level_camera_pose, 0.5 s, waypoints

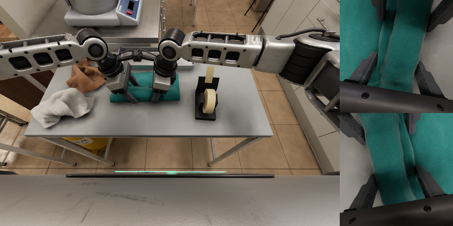R -57 434 319, -31 95 0, 0 0 100, 65. L -131 434 319, 31 95 0, 0 0 -100, 65. Base. Head 0 62. Camera 1252, 0 88 47, 100 0 0
R486608330469595500500500600065 L467609330531595500500500400065 B500500500 E500500

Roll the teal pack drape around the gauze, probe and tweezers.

R486609330470595499500501600056 L467609330530596499500500400056 E501499
